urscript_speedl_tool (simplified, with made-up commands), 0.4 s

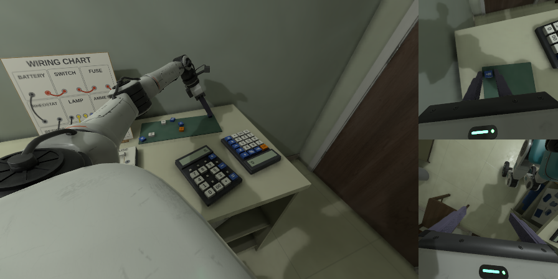R 444 111 -241, 0 100 0, -66 0 75, 128. L -2 398 703, 42 90 12, 28 0 -96, 35. Base. Head 49 40. Camera 436, 0 64 77, 100 0 0

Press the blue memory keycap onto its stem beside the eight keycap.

right: speedl(in_tool([0.000, 0.000, 0.000, 0.00, 0.00, 0.00]), a=5)
right: rq_move(0)
left: speedl(in_tool([-0.013, -0.002, 0.027, -0.01, 0.00, 0.02]), a=5)
left: rq_move(185)
set_base([0.000, 0.000, 0.000])
set_head([0.00, 0.00])
